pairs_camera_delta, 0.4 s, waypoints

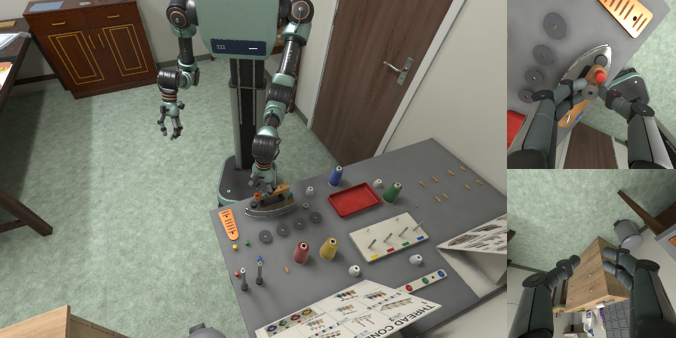R -369 -152 1125, -15 88 45, 88 33 -35, 32, tips 0 -25 145, 12 24 147, -12 24 147. L 35 82 987, 0 65 76, -79 -47 40, 15, tips 0 17 144, 12 -15 146, -12 -16 147. Base. Camera 942, 0 -65 -76

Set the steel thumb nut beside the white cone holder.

R: position x=+0 y=+0 z=+0 grip=+1 thumb thumb_x=+0 thumb_y=+0 thumb_z=+0 index index_x=+0 index_y=+0 index_z=+0 middle middle_x=+0 middle_y=+0 middle_z=+0 | L: position x=+1 y=-2 z=-2 rotation rx=+0.0 ry=-9.0 rz=-10.6 grip=-15 thumb thumb_x=+0 thumb_y=-21 thumb_z=-10 index index_x=+0 index_y=+16 index_z=-7 middle middle_x=+0 middle_y=+19 middle_z=-8 | base forward=+0 left=+0 turn_left=+0.0
